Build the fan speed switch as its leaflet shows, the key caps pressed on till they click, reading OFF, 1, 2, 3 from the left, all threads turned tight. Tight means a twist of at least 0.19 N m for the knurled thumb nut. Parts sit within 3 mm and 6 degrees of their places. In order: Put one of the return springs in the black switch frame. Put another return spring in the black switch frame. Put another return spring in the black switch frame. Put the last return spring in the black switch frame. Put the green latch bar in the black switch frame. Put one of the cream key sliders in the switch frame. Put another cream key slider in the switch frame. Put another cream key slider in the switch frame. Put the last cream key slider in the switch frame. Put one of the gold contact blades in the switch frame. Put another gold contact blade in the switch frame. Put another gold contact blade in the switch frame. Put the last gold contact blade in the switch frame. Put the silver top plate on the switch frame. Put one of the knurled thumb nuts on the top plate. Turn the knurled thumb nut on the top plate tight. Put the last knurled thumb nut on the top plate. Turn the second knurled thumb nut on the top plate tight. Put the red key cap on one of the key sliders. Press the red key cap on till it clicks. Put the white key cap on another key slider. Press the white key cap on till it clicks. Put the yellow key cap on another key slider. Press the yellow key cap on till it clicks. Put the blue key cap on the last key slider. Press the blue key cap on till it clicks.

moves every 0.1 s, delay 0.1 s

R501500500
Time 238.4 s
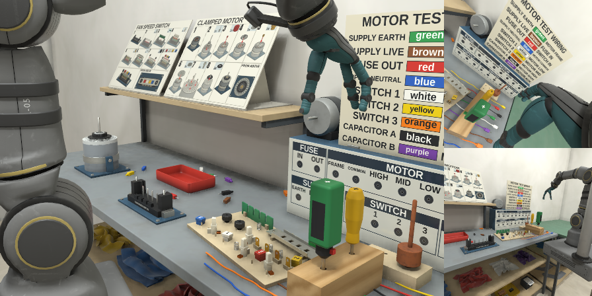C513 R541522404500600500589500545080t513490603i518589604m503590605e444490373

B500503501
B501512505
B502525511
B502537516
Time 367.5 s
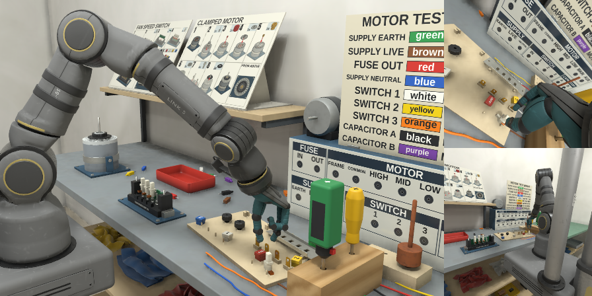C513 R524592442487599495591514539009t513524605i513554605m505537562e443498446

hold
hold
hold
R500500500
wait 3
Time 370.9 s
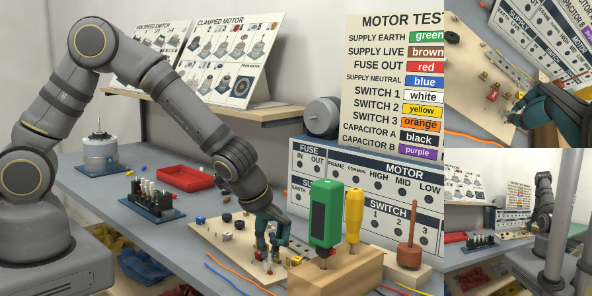C513 R524599442487599495592514537000t513531604i513547605m506537560e447500445

R497475505500502500500
R492466511500505500500m500500497
R483460522500510499500
R474459532500515499500
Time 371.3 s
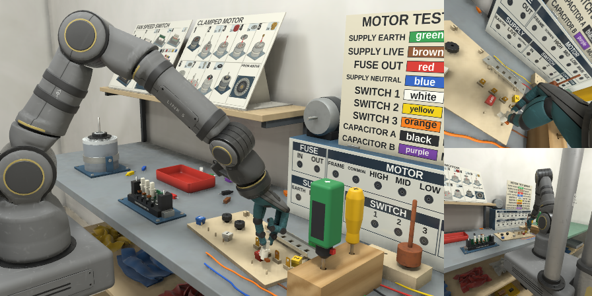C513 R523591444487599495593514535000t513531604i514547606m506537557e443498446

R468464540500519499500i501490496m500500498
R464470543500520499500
R463476545500521499500
R463481546500522499500m500500498
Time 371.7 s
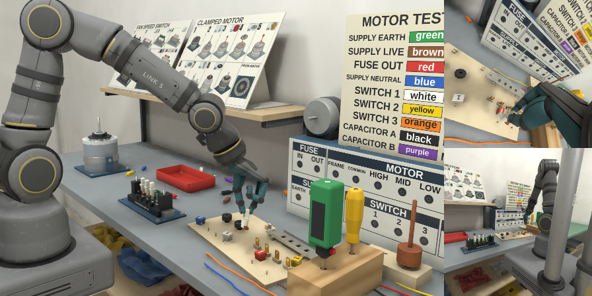C513 R512580456488599497598513516000t513531604i514547605m506537555e427492446

R463484548500523499500
R463485549500524498500
R461487550500525497500
R460489551500526497500
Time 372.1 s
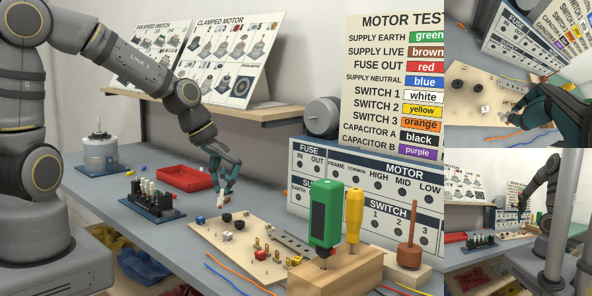C513 R500575471488599500599512492000t513531604i514547605m506537553e418490439

R459491551500526498500
R459494552500526499500
R458497552500525500500
R457499553500525500500
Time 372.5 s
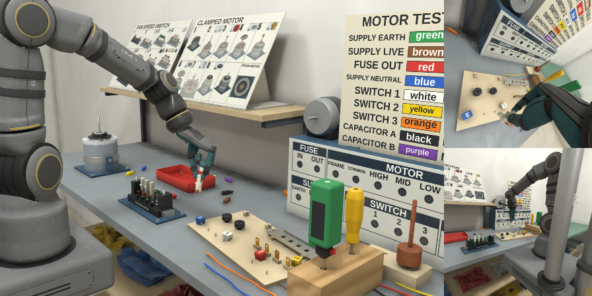C513 R487573488491600503593510465000t513531604i514547605m506537553e417490441

R457501553500525500500
R457504553501525501500
R457508552501525501500
R458512552501525501500e497515549
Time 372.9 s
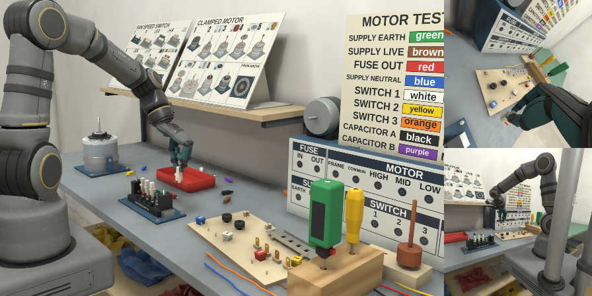C513 R474573505492600505580510441000t513531604i514547605m506537553e418491452

R460517549501523501500
R464523544501521501500
R472526534501516501500
R482525522500511501500
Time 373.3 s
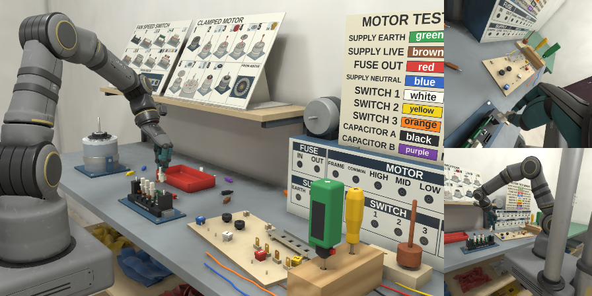C513 R461579520493599508562511423000t513531604i514547605m506537553e417497467

R490519511
hold
hold
R501501500501500500500
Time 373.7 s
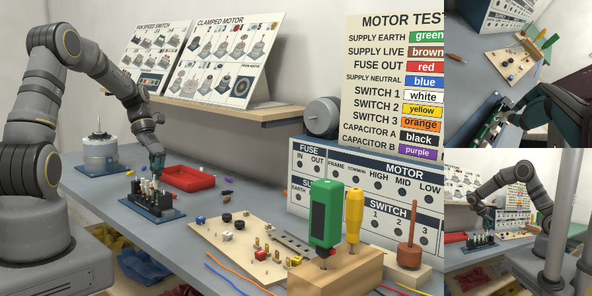C513 R457584524493599508557511418000t513531604i514547605m506537553e417501475

hold
hold
Rt502509497
hold
hold
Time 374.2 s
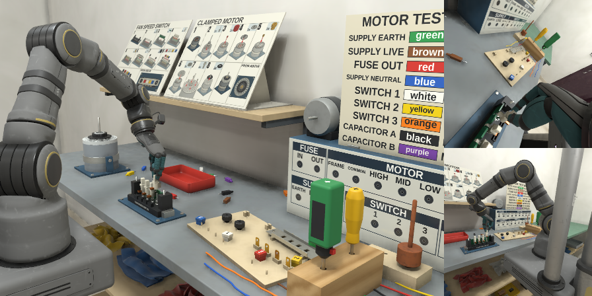C513 R457585524493599509557511419000t513531604i514547605m506537553e417501475

hold
hold
hold
R501499499
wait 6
R501502500498499498500
R501503500496499496500
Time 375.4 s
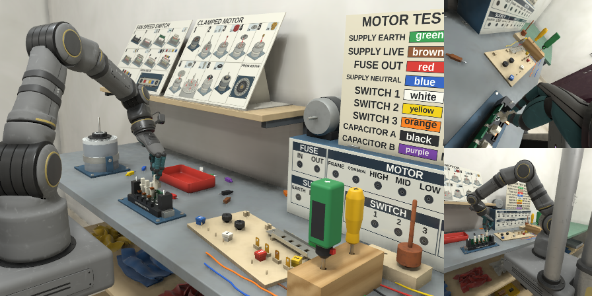C513 R458584524493599509557511419000t513531604i514547605m506537553e417501475

R501505500495498495500
R500506500494498495500
R500509500
R500512500
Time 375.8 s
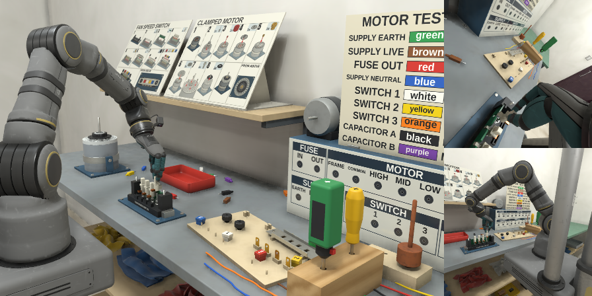C513 R458586524498600504559505419000t513531604i514547605m506537553e416502477

R501514499499500499500
R501515499
hold
R501506499
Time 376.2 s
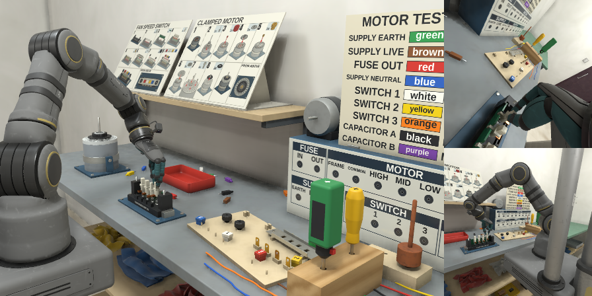C513 R458590524499600502559502419000t513531604i514547605m506537553e416504479

hold
hold
R501500500
hold
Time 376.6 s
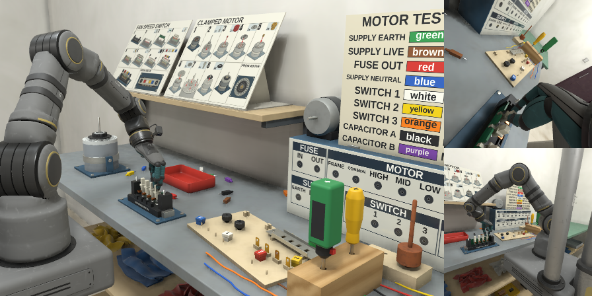C513 R458592524500600502559502419000t513531604i514547605m506537553e416504480

Rt501507498i501493497
Rt500502499i500498499
Rt500499500i500501500
Rt500499500i500501500
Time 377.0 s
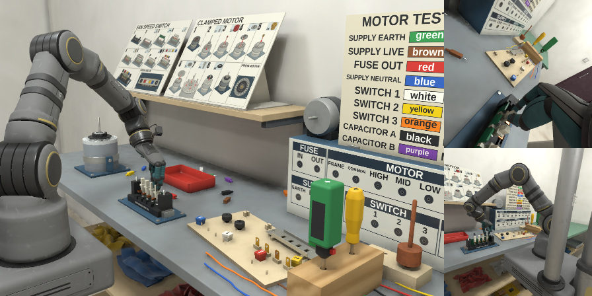C513 R458592524500600502559502419000t513531604i513547605m506537553e416505480

Rt500498500i500501500
Rt500498500i500502500
Rt501497500i500503500
Rt500498500m500500502
Rm500500503
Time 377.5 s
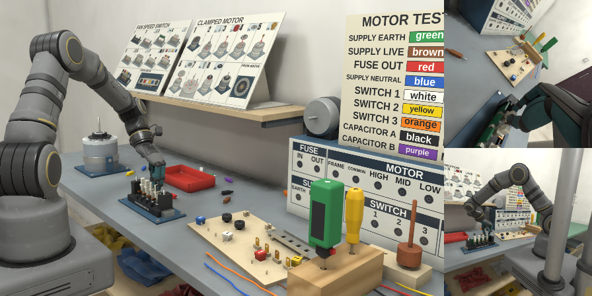C513 R458592524500600502559502419003t513528604i513550605m506537553e416505480

Ri499501500
Rm500499506
Rt500499500
Rm500501503
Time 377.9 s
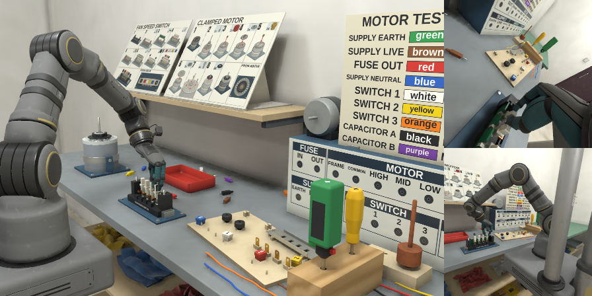C513 R458592524500600502559502419005t513527604i513552605m506537557e416505480

Rm500500502
hold
Rm499500502
hold
R501498499
R501494499
R501487498500499500500
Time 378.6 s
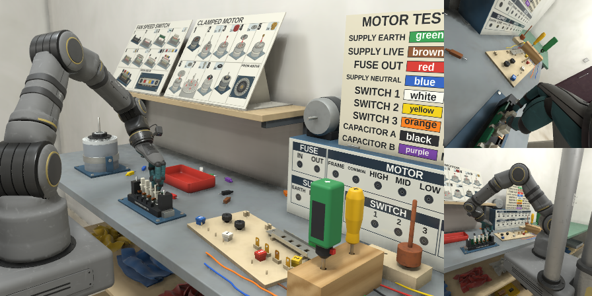C513 R458592524500600502559502419006t513526604i513552605m505537562e416504480

R503481494499497499500
R508477487498493499500
R518475478496485499500
R528476470494478499500
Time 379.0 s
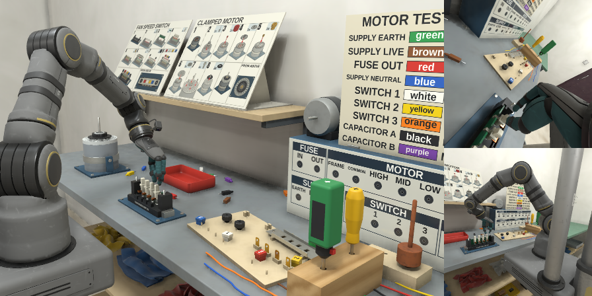C513 R459587523500600501561501421006t513526604i513552605m505537562e415502477

R536479464492473498500
R541482462491470498500
R543485462491469499500
R544488462490468500500
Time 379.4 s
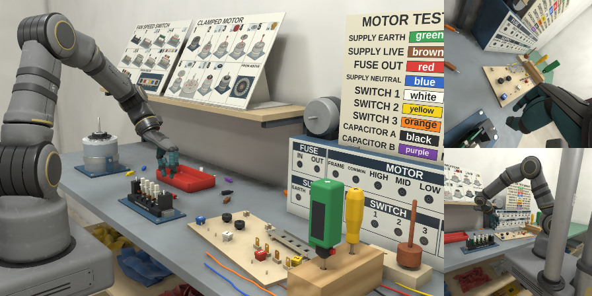C513 R468580512502600494580495440006t513526604i513552605m505537562e416496466

R546491462490468501500
R546494462490468501500
R547496461490469502500
R546498461490469502500
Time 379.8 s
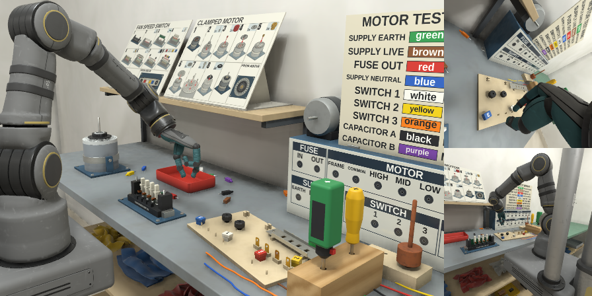C513 R483576500505599485596491472006t513526604i513552605m505537562e418492455

R547501461489470503500
R547504461489470503500
R547507461489471504500
R547512461490472505500
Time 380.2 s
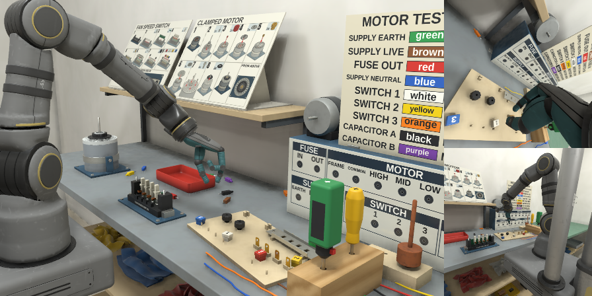C513 R498576488508597476600493506006t513526604i513552605m505537562e419491449

R546518461490473505500
R545525461491475505500
R539533465492479504500
R531540470494484503500
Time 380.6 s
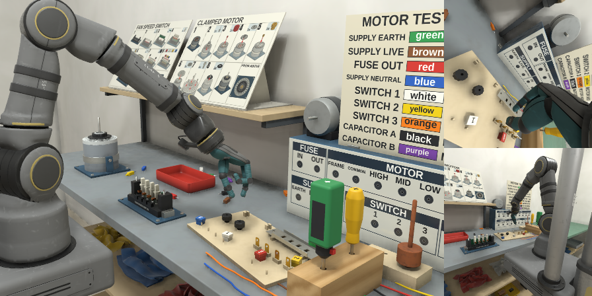C513 R512582476511594468593502535006t513526604i513552605m505537562e425492451

R521537478496490501500
R511531486
R505519493
hold
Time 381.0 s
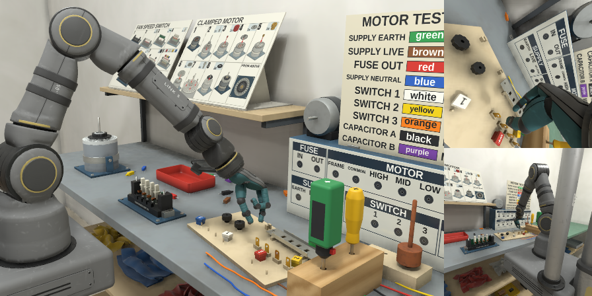C513 R520593467513593464588506548006t513526604i513552605m505537562e434496456

hold
hold
hold
hold
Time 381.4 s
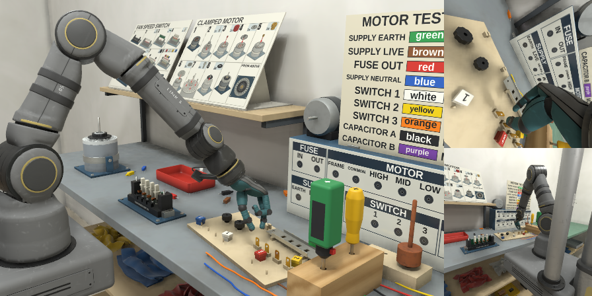C513 R520596467513592464587506548006t513526604i513552605m505537562e435497458

hold
R500506500500500501500
R500513499
R501519499
R501520500
R501514500
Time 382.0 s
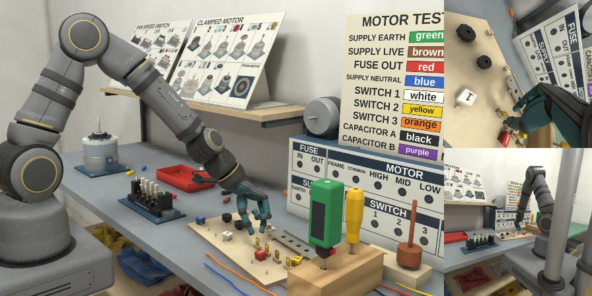C513 R520599467513593464587507548006t513526604i513552605m505537562e437498460

R500508500
hold
hold
hold
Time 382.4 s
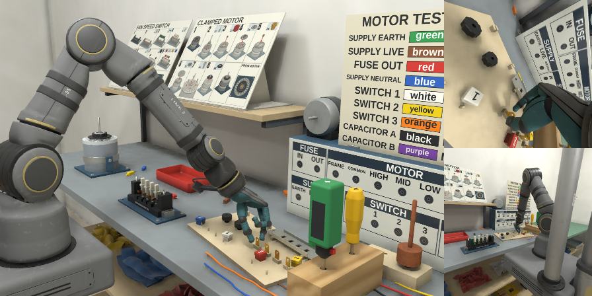C513 R520602467513593464587507548006t513526604i513552605m505537562e438500463

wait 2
Rt500502500i501497500
Rt500504500i501495500
Rt500504500i501494500
Rt499504500i500494500
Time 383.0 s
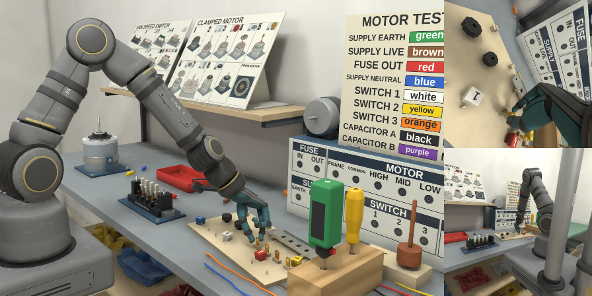C513 R520602467513593464587507548002t513528604i514549606m505537562e438500463

Rt500504500i501494499
Rt500504500
R501499500t500504500
R501494500t500502499i500497499
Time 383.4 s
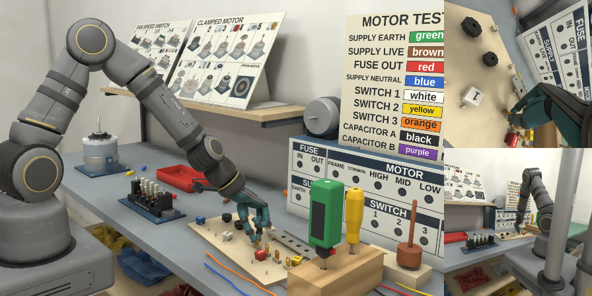C513 R520602467513593464587507548000t513532605i514544605m505537562e438500463

R499488501t500504498i500494498m501500497
R493479506
R485473512501500499500t501505498
R472470523502500497500m500500497
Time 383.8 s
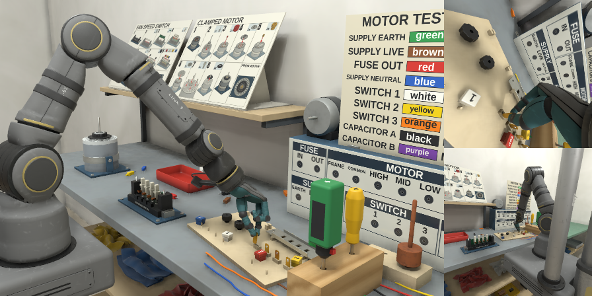C513 R519598468513593465587506549000t512532604i514543605m506537560e436499461

R461470533503499496500t501505499e454485491
R451473541504499495500m500500497e453485485
R447476545504499495500
R445480546505499495500
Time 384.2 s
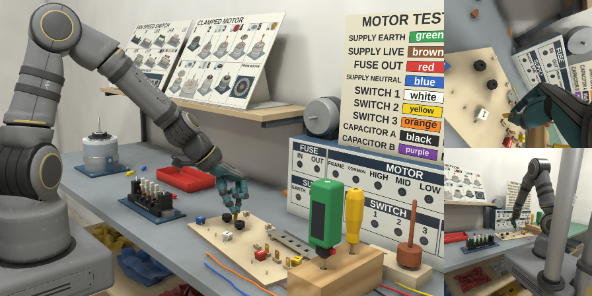C513 R507589478517593468587501549000t512533604i514543605m506537556e423494458

R444483547505498495500
R443485548505498494500
R443487548505498494500
R443489549504498494500
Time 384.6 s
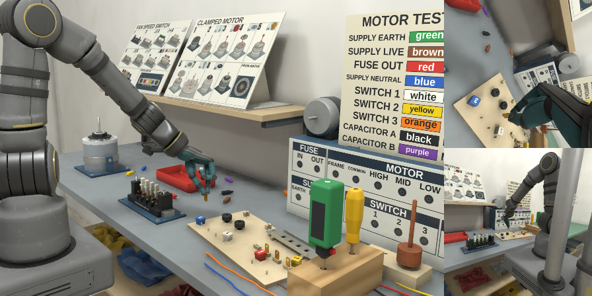C513 R490583493524593473586493551000t512533604i514543605m506537556e417490446

R443490549504498494500
R442493549504498494500
R442496548505498495500
R442499548505498495500
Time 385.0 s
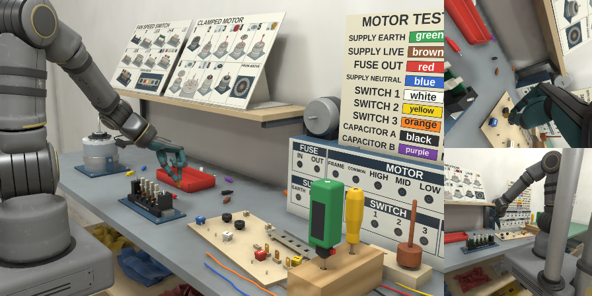C513 R472580509531592477584484552000t512533604i514543605m506537556e416490446

R442503548505498495500
R442509548504498494500e462513538
R444515547504498495500e457518541
R450524542504499495500e456523541
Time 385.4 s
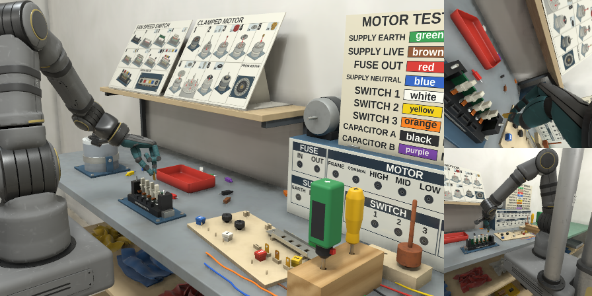C513 R454581524537591483582477553000t512533604i514543605m506537556e407492456

R458531535504499496500
R472532523
R484528513
R493518505
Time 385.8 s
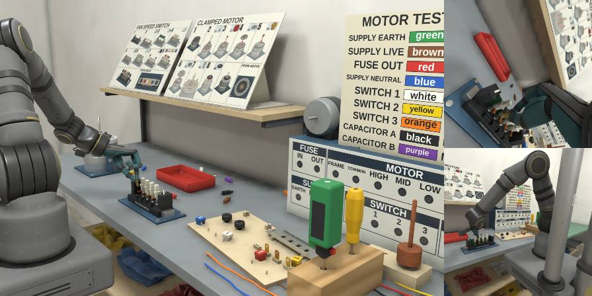C513 R441590535541590486580471552000t512533604i514543605m506537556e394500468

R498510502
hold
R501501500
hold
